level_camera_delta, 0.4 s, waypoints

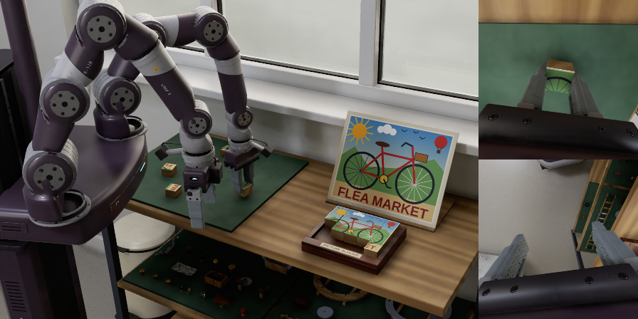R -127 834 1314, 0 100 0, 21 0 98, 94. L -48 1036 1757, 0 100 0, -69 0 -72, 35. Base. Camera 1085, -3 48 88, 100 6 0

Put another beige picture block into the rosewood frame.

R499500500500500500500 L522451475500546501492 B500500500
